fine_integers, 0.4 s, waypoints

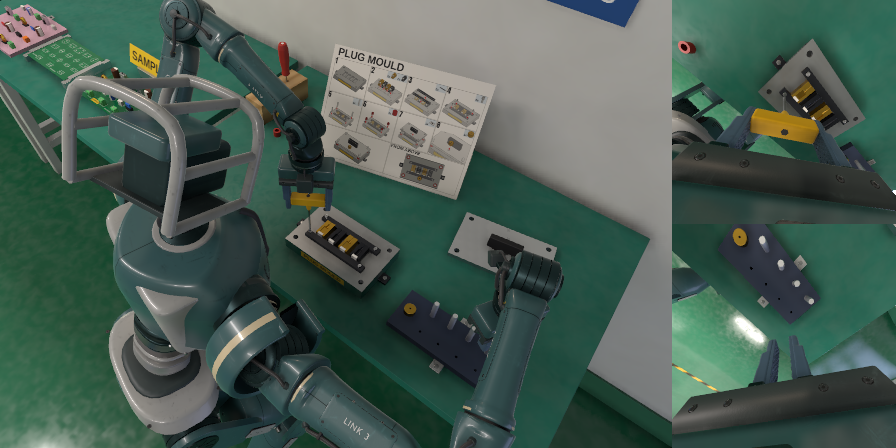R 381 -401 181, -1 0 -100, 97 -24 -1, 16. L 301 56 157, -1 -3 -100, 77 -63 1, 75. Base. Camera -48 -517 944, 37 49 -79, 82 -57 2
38082,-40099,18132,-24744,-19328,129,1593,30062,5583,15699,28212,13345,-372,7549,0,0,0

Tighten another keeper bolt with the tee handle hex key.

38113,-40100,18159,-24743,-19326,138,1593,29884,5859,15443,31281,251,-512,6584,1,1,0
